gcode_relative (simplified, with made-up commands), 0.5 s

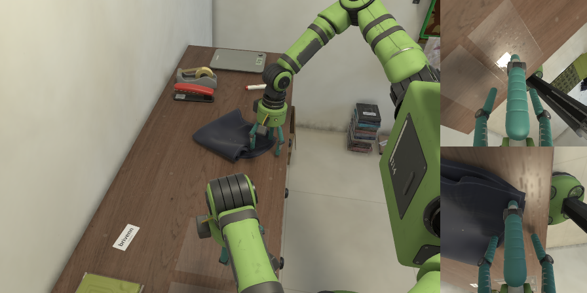R 385 -342 16, 2 8 -100, -94 -34 -5, 78. L 420 105 132, 0 -34 -94, -21 -92 33, 75. Camera 371 559 769, 13 -75 -65, -98 -18 1

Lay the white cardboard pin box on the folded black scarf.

T1 G91 G1 X0.3 Y-0.1 Z39.3 A0.0 B0.0 C0.0 S77.7
